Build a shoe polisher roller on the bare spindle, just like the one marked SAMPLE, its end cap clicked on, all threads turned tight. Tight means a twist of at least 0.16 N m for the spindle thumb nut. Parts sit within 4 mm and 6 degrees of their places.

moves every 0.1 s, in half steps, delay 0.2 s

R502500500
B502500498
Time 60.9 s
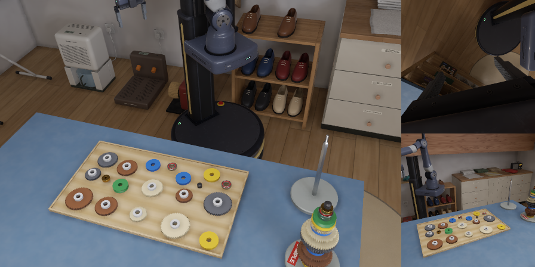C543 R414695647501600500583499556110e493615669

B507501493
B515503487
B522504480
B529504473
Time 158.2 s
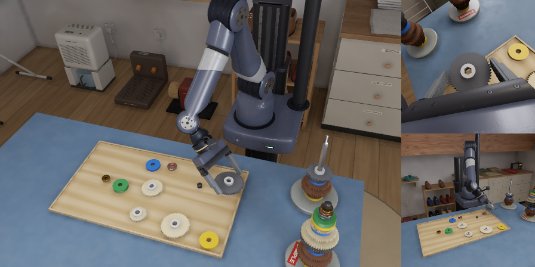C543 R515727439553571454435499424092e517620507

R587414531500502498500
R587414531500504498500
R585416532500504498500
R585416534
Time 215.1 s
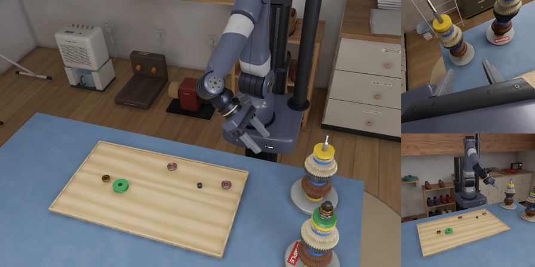C543 R534699448564570468455500411063e536613528

R384544510500512500500
R382544509500512502500
R384542509500512502500
R386542508500512502500
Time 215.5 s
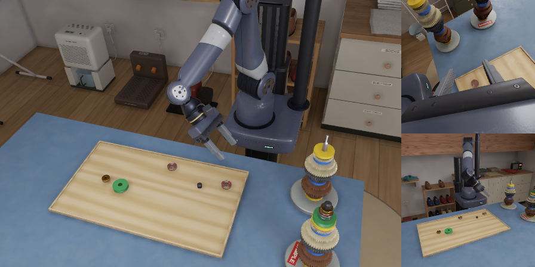C543 R509708450561570463448500415063e524616519

R386544510500510502500
R384544510500512502500
R384542509500512502500
R384542509500512500500
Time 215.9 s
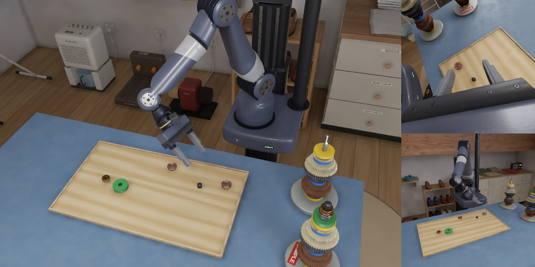C543 R484716452557570458441500420063e507622514

R384544509500512500500
R384544509500512502500
R386542508500512502500
R386542510500512500500
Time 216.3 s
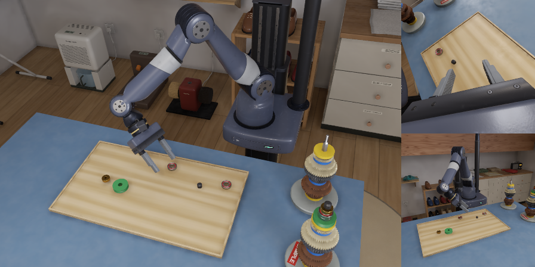C543 R458725454553570453434500425063e490632511

R386542510500512500500
R386542508500512502500
R400538508500510502500
R422532506500508502500
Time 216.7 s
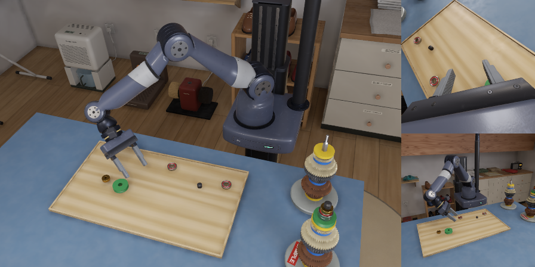C543 R433734457549570449428501431063e474647511

R450520503498506502500
R480508502498504500500
R496502501500502500500
R502502500
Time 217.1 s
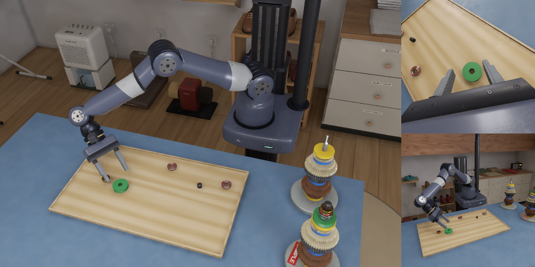C543 R418739458546571446424500435063e464661512

hold
hold
hold
R504500501
hold
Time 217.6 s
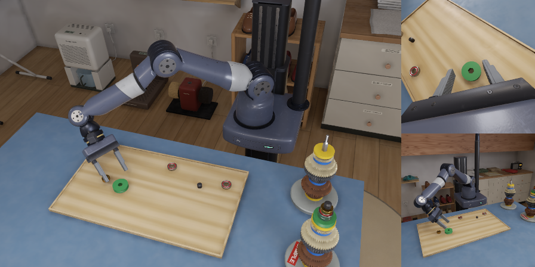C543 R418739458546571446424500435063e464661512

hold
hold
R507524493
R512546486
R510552488
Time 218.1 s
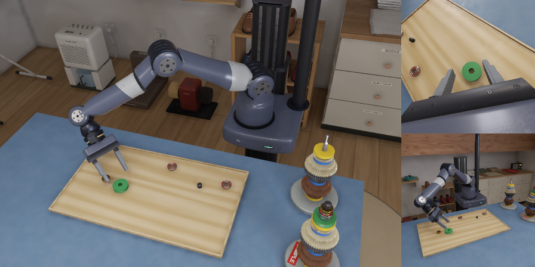C543 R418739458546571446424500435063e464661512

R505544495
R502532500
R500520502
R500510502
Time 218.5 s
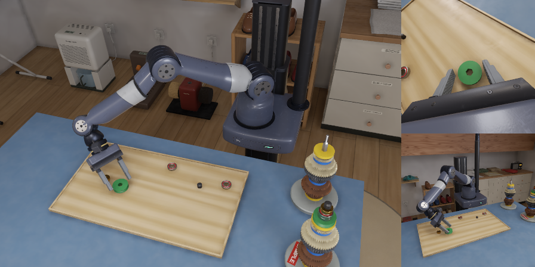C543 R420749455546571446424500435063e462666510

R502504502500500502500
hold
hold
R502504500500500500460
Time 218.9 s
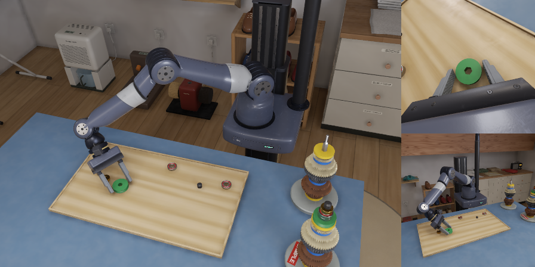C543 R420751455546571446424500435063e462667510

R502504502500500500460
R500504500500500502460
R500504500500500502490
R502498500500500502490
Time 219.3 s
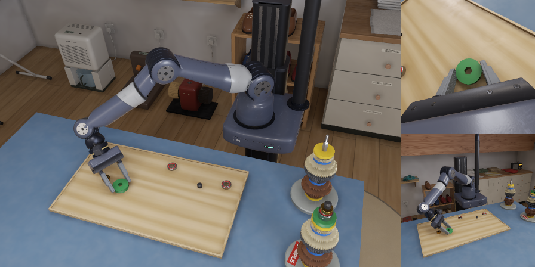C543 R420751456546571446424500435053e462667510

R504466499500500500490
R512430500498498500500
R546418498500492500500
R584426493500486500500
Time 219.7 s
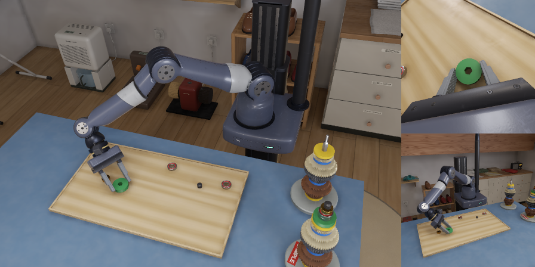C543 R420748455546571446424500435052e462665510

R606440491500484500500
R614448492500482500500
R616452491500480500500
R618452489500480500500
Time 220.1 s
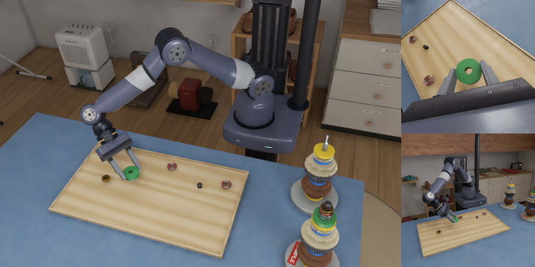C543 R435732454550571450430499429052e474648510

R616452490500482498500
R616452491500482498500
R616452491500480500500
R616452491500480500500
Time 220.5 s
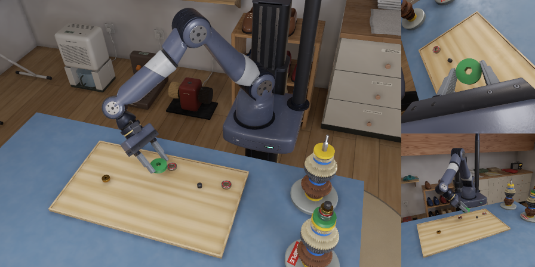C543 R460721452556571457440499420052e490633509

R614452490502482498500
R616450490502482498500
R616452490500482498500
R616452491498482498500
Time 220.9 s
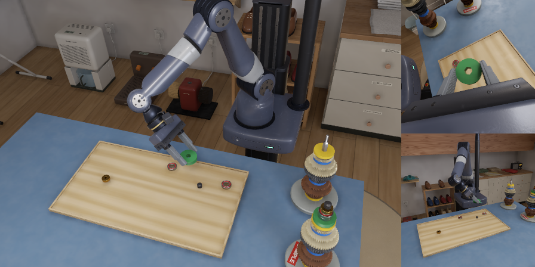C543 R485711449561571466451500413052e506623511

R614452492500480498500
R614452490500482500500
R616452490500482498500
R616450490500482498500
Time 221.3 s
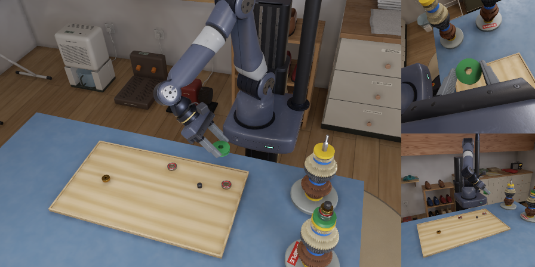C543 R511700447566571475464500407052e522617516

R614450490500482498500
R612452490500482498500
R614452490500482498500
R610452491500482498500
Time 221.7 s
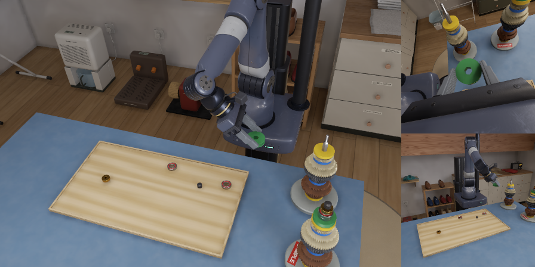C543 R536689445568571484477500403052e533614522

R592458492500484498500
R570470494500488498500
R536486496
R510496498
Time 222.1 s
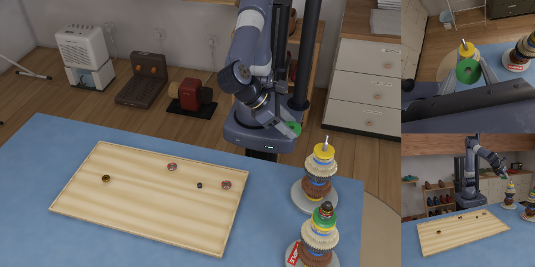C543 R559679443570571493490500400052e538613525

R500500500
hold
hold
hold
R496502501
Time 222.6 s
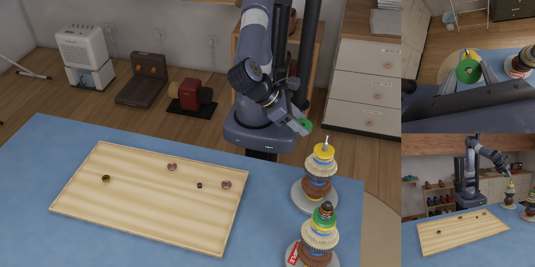C543 R564677442570571495492500400052e539613525

hold
hold
R498502500
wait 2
R533502500
R567504498
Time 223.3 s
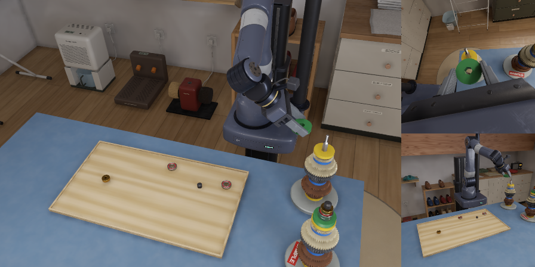C543 R563677442570571495492500400052e538613525

R579510498
R573518497
R550534497
R524550500
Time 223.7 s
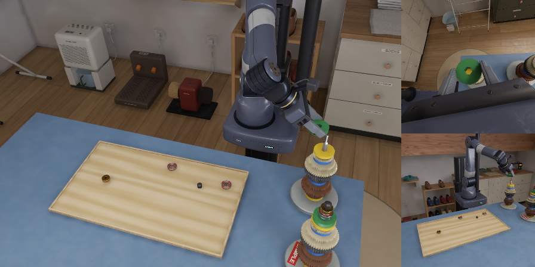C543 R577678441570571495493500400052e540613525

R506556501
R500554500
R498554500500498500500
R498550500
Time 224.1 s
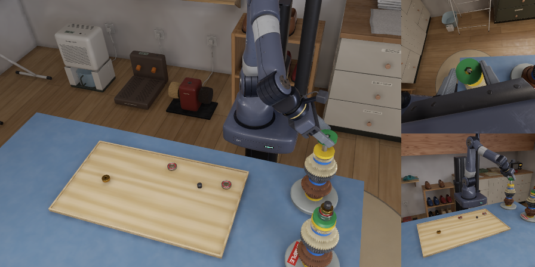C543 R582689441570571495492500400052e541613522

R498536502
R498520502
hold
hold
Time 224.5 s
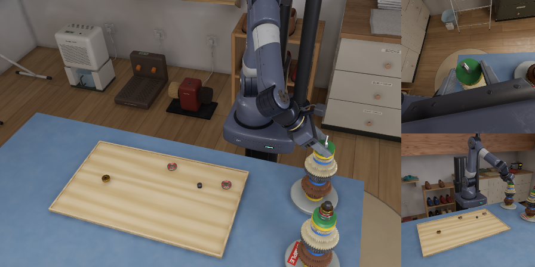C543 R582697441570571495493500400052e541614517

R498506502500500500513
hold
hold
R500504500
R484488501
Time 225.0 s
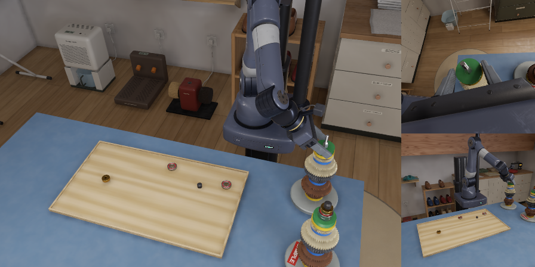C543 R582698441571570495493500400062e541614517

R456466504
R426456507
R404466511
R399500514500500500485
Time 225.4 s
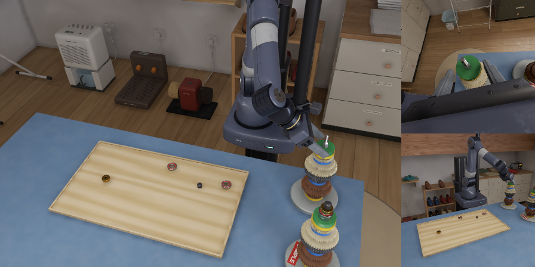C543 R578694441571570495493500400065e540614519

R406546519
R410576520500500502500
R408586520
R408588520
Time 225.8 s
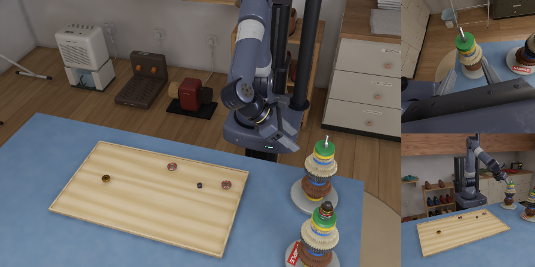C543 R557694444571570495493500400053e536614519

R410588520
R412586520
R410586520
R408586520500502502500
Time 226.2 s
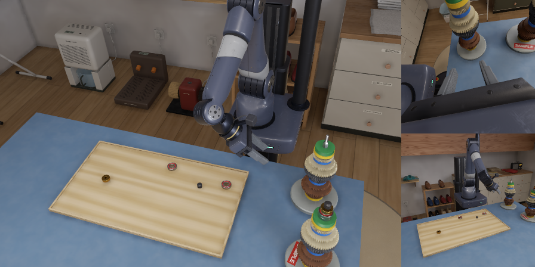C543 R537712448571570495493500400050e526618509

R410586520
R420578518
R437562513
R459540509
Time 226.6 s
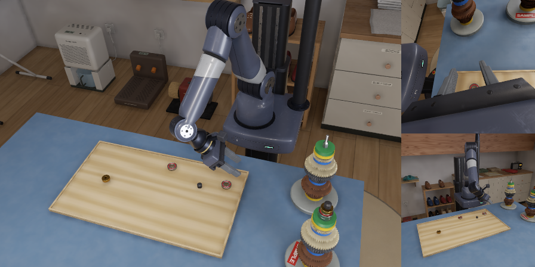C543 R518730453571570494492500400050e511626499

R483518505
hold
hold
hold
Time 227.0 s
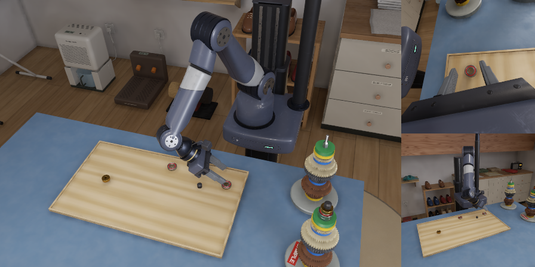C543 R508739455571570494492500400050e502631496

hold
R502502502
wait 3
R512524500500500500494
R520546500
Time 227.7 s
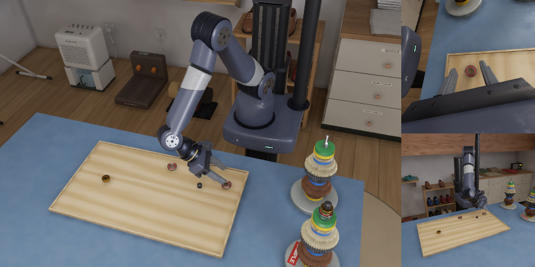C543 R508739455570571494492500400050e503631496

R516554501502500500500
R506548501
R502534500
R500522502
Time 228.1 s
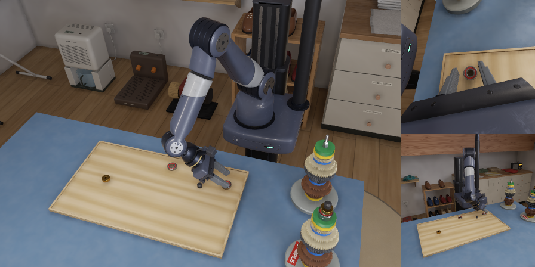C543 R512747455571571495492500400044e500635492

R500512502
hold
hold
R500508502500500502460
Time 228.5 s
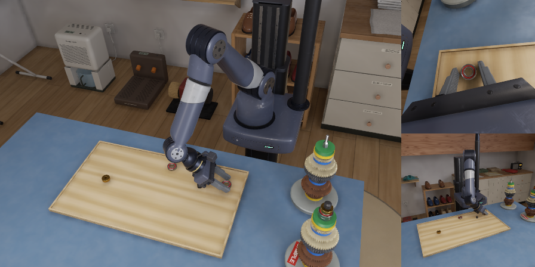C543 R512751454571570494492500400044e498638489

R500508502500500502460
R500508502500500502460
hold
R502488502
